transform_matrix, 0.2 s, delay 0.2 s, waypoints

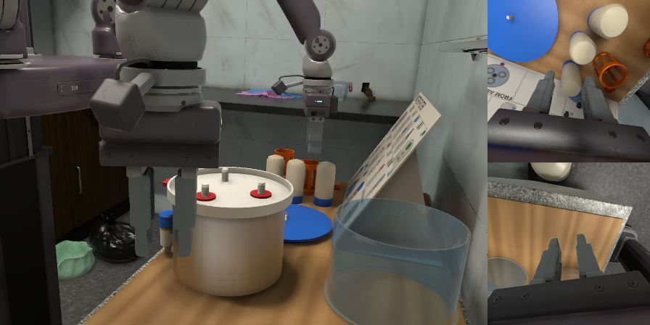R 470 -388 203, 0 -1 -100, -94 -33 0, 26. L 515 255 157, 2 0 -100, -22 97 -1, 43. Base. Camera 636 -704 375, -28 92 -27, 95 30 4
right matrix: 0.335 -0.942 0.004 0.470 -0.942 -0.335 -0.005 -0.388 0.006 -0.002 -1.000 0.203; gripper: 0.026
left matrix: -0.974 -0.224 0.023 0.515 -0.224 0.975 -0.003 0.255 -0.021 -0.008 -1.000 0.157; gripper: 0.043
base: 0.000 0.000 0.000

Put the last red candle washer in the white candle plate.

left matrix: -0.975 -0.220 0.028 0.539 -0.220 0.975 0.005 0.347 -0.028 -0.002 -1.000 0.137
